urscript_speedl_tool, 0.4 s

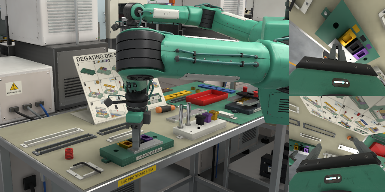R -39 278 1535, 1 100 0, 28 0 96, 110. L -21 474 1118, 0 100 0, 18 0 98, 8. Base. Camera 522, 0 27 96, 100 -1 0

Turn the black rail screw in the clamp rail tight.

speedl(in_tool([0.000, 0.000, 0.000, 0.00, 0.00, 0.00]), a=5) # right
rq_move(0) # right
speedl(in_tool([0.000, -0.001, -0.004, 0.01, 0.00, -0.50]), a=5) # left
rq_move(201) # left
set_base([0.000, 0.000, 0.000])
